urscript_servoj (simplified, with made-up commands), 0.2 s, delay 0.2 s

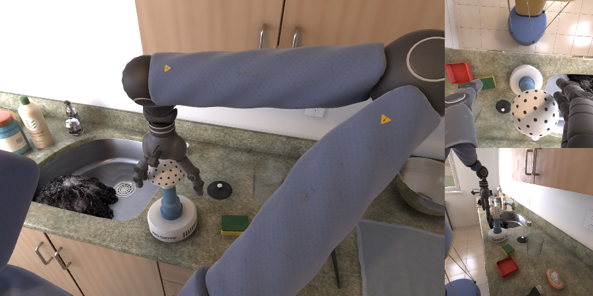R joints 142 34 -102 133 -71 43 102, 476 -87 1192, 0 0 -100, 0 100 0, 147, tips 0 -85 177, 15 84 179, -15 84 179. Torso joints 617. Camera -21 -344 1748, 77 17 -62, 24 -97 2
servoj([2.4787, 0.5865, -1.7864, 2.3280, -1.2445, 0.7474, 1.7851])
rq_move(9)
set_thumb([0.000, -0.085, 0.177])
set_index([0.015, 0.084, 0.179])
set_middle([-0.015, 0.084, 0.179])
set_torso([0.617])

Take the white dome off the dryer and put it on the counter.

servoj([2.5285, 0.5097, -1.8589, 2.1846, -1.2375, 0.7895, 1.6887])
rq_move(16)
set_thumb([0.000, -0.083, 0.176])
set_index([0.015, 0.082, 0.178])
set_middle([-0.015, 0.082, 0.178])
